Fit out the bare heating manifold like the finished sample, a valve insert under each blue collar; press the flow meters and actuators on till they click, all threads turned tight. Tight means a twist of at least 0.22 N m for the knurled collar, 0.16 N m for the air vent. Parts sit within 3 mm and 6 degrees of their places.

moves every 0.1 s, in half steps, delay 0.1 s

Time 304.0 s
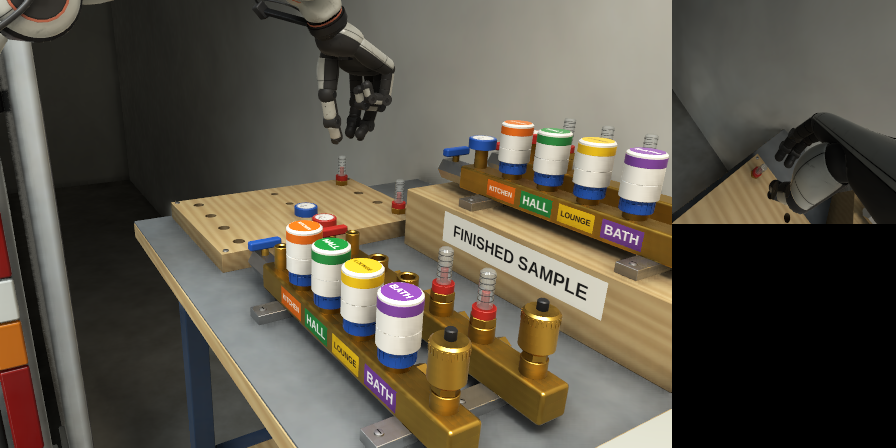C520 R507552519500600499565500576032t521540676i534593677m509593678r486557594l469556584e420498414

R497530517
R499516503502500499500
hold
hold
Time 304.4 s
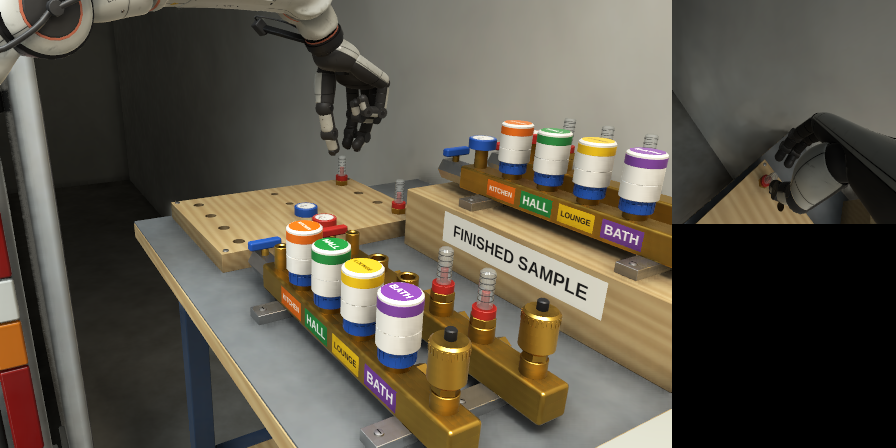C520 R506557522501600500565500576032t521540676i534593677m509593678r486557594l469556584e420500415

hold
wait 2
R501498494
R503498493
hold
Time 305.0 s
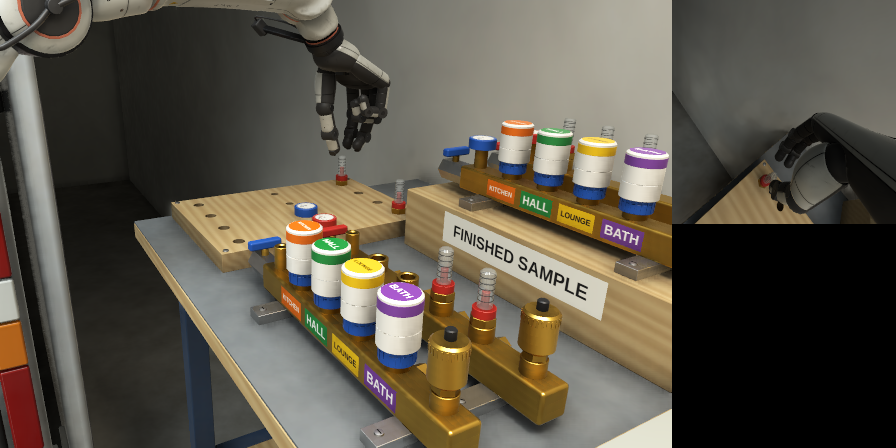C520 R506557521501600500565499576032t521540676i534593677m509593678r486557594l469556584e420500415

hold
hold
R496510498
R492524498
R493538497
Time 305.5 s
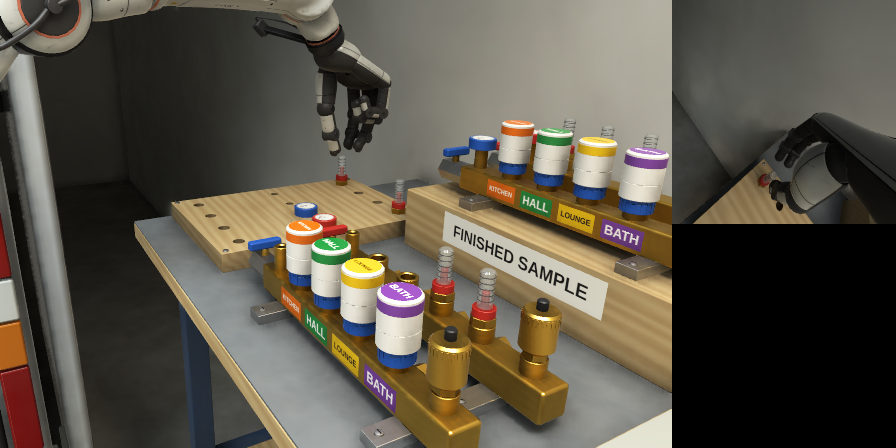C520 R507557521501600500565499576032t521540676i534593677m509593678r486557594l469556584e420499415

R498542497
R501542497
R501534497
R499524496
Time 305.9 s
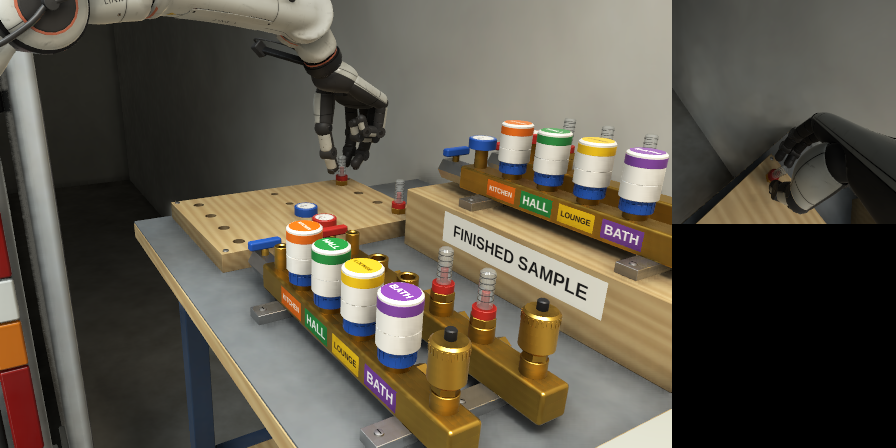C520 R506567521501600500565499576032t521540676i534593677m509593678r486557594l469556584e420499414

R498516497
R499508498
hold
hold
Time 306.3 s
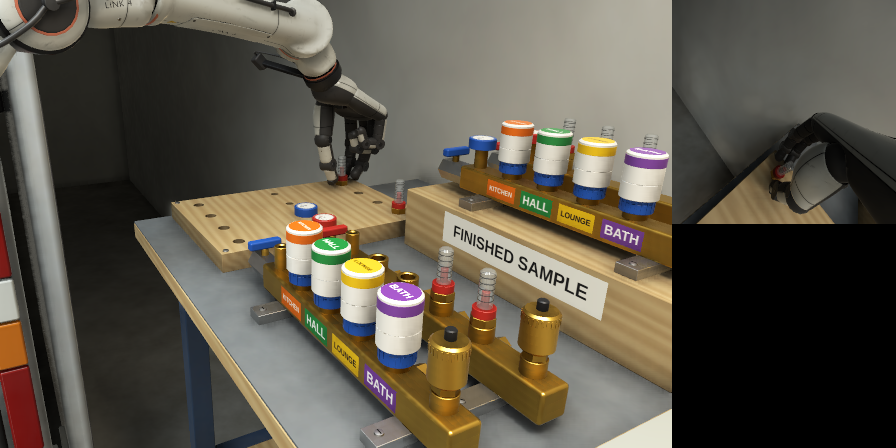C520 R506571521501600500565499576032t521540676i534593677m509593678r486557594l469556584e420499415

Rt500503500i500499500m500498500
Rt500505500i500497500m500496500
Rm500496500
Rt500504500i500497500m500496500
Rt500504500i500497500m500496500
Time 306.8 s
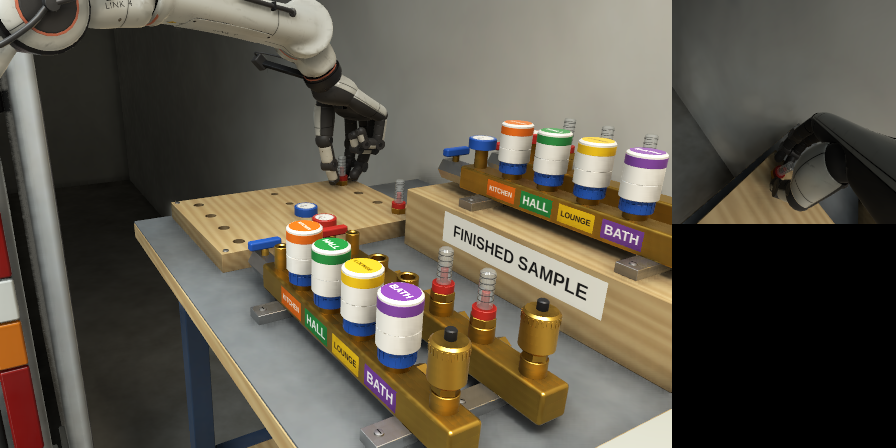C520 R506571521501600500565499576025t521544676i534591678m509590678r486557594l469556584e420499415

Ri500497500m500496500
Rt500504500i500497500m500496500
Rt500499500i500497500m500496500
Ri500497500m500495500
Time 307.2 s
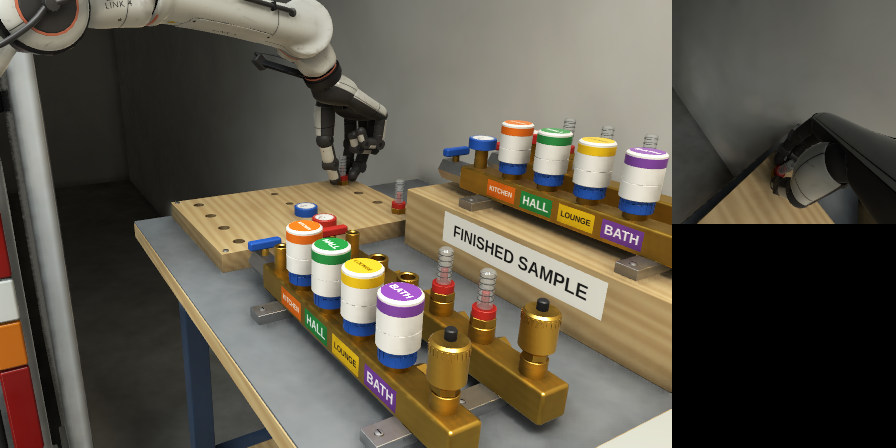C520 R506571521501600500565499576018t521547677i534587678m509585678r486557594l469556584e420499415

Ri500496501m500501500
hold
Ri500495500
Rt500502500i500498500m500499500
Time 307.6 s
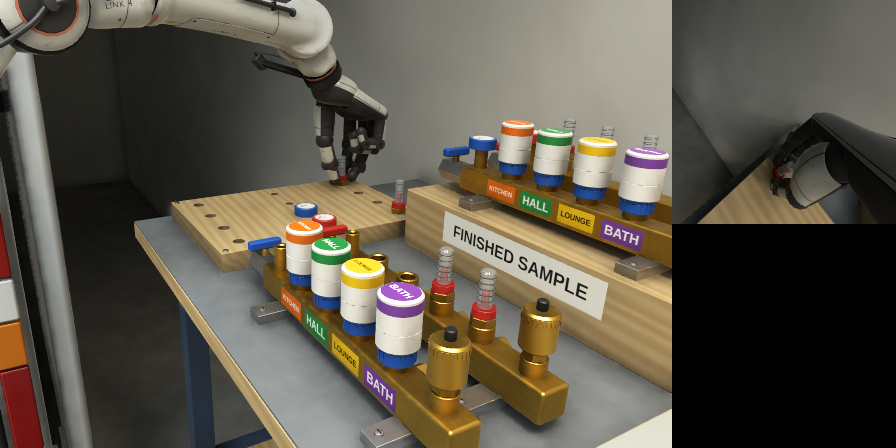C520 R506571521501600500565499576018t521545677i534583679m509584678r486557594l469556584e420499415

Rt501512497i499495498m499494498r500500498l501500498
Rt502518495i498493497m499492497r500500496l501501496
Rt502518495i498491497m500493497r500500496
Rt502520494i498489496m500492496r500500496l501501496
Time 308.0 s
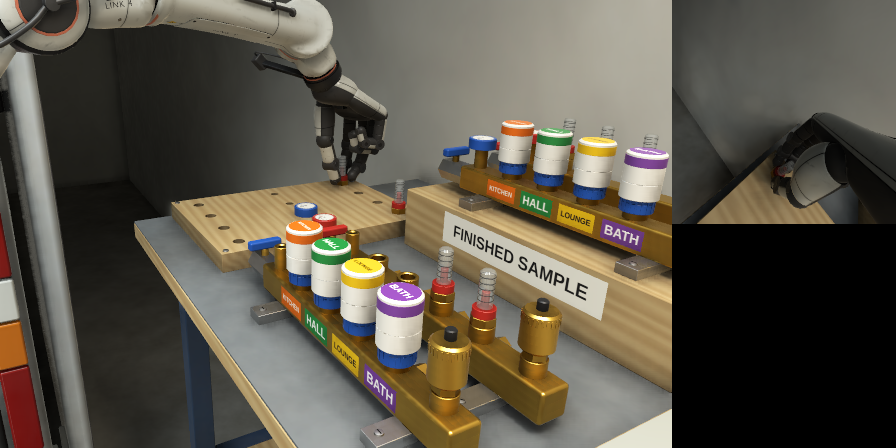C520 R506571521501600500565499576013t521548676i534582678m508582677r486557592l470556582e420499415

Rt503523492i498487495m500490495r500500496l501501497
Rr500501496l501501497
Rm499490496r500501496l500501497
Rr500501496l500501497
